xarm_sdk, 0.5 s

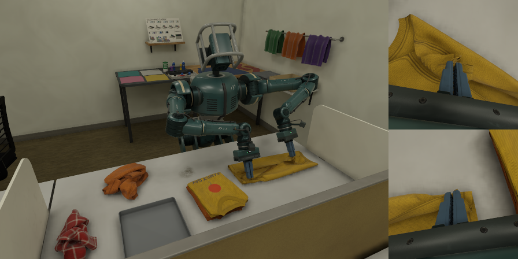R 489 -31 42, 48 -1 -88, 3 -100 3, 3. L 443 238 66, 54 6 -84, 32 -94 14, 3. Base. Camera 1192 -552 706, -83 31 -46, 34 94 0
right.set_servo_cartesian([488.9, -30.9, 41.9, 178.2, -28.5, 2.3])
right.set_gripper_position(25)
left.set_servo_cartesian([443.0, 237.6, 65.6, 170.9, -31.6, 23.6])
left.set_gripper_position(27)
base.move(0.0, 0.0, 0.0)

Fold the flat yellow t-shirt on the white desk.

right.set_servo_cartesian([483.4, -31.1, 23.7, 178.2, -32.1, 2.3])
right.set_gripper_position(0)
left.set_servo_cartesian([433.3, 237.5, 30.3, 165.7, -33.0, 33.4])
left.set_gripper_position(38)
base.move(-0.1, 0.0, 0.0)
